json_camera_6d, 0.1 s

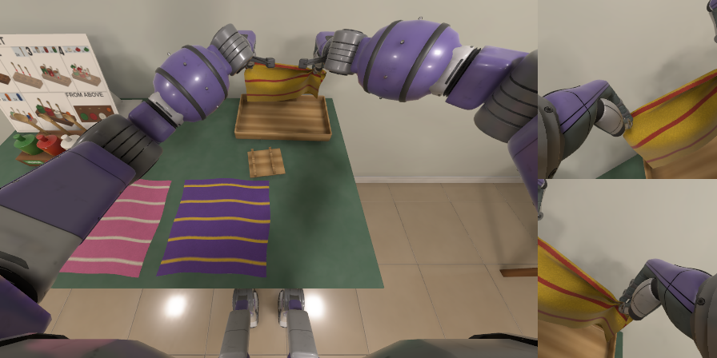R 151 -362 570, 2 2 100, 3 -100 2, 0, tips 15 31 124, 21 45 124, 3 43 124, -13 47 122. L -56 -368 573, 2 2 100, -3 100 -2, 0, tips 13 -44 122, 17 -51 125, 3 -44 123, -12 -47 121. Base. Head 0 60. Camera 521, 0 -50 -87
{"right": {"position": [0.151, -0.362, 0.570], "rotation": [-0.999, -0.029, 0.021, 0.030, -0.999, 0.019], "gripper": 0.000, "thumb": [0.015, 0.031, 0.124], "index": [0.021, 0.045, 0.124], "middle": [0.003, 0.043, 0.124], "ring": [-0.013, 0.047, 0.122]}, "left": {"position": [-0.056, -0.368, 0.573], "rotation": [0.999, 0.032, -0.020, -0.033, 0.999, -0.021], "gripper": 0.000, "thumb": [0.013, -0.044, 0.122], "index": [0.017, -0.051, 0.125], "middle": [0.003, -0.044, 0.123], "ring": [-0.012, -0.047, 0.121]}, "base": [0.000, 0.000, 0.000], "head": [0.000, 1.048]}

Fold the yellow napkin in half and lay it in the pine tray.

{"right": {"position": [0.154, -0.384, 0.582], "rotation": [-0.999, -0.031, 0.019, 0.031, -0.999, -0.025], "gripper": 0.000, "thumb": [0.018, 0.059, 0.113], "index": [0.019, 0.031, 0.117], "middle": [0.004, 0.038, 0.120], "ring": [-0.013, 0.047, 0.121]}, "left": {"position": [-0.053, -0.390, 0.585], "rotation": [0.999, 0.033, -0.017, -0.033, 0.999, 0.027], "gripper": 0.000, "thumb": [0.018, -0.063, 0.112], "index": [0.019, -0.037, 0.118], "middle": [0.005, -0.039, 0.121], "ring": [-0.012, -0.048, 0.121]}, "base": [0.000, 0.000, 0.000], "head": [0.000, 1.048]}
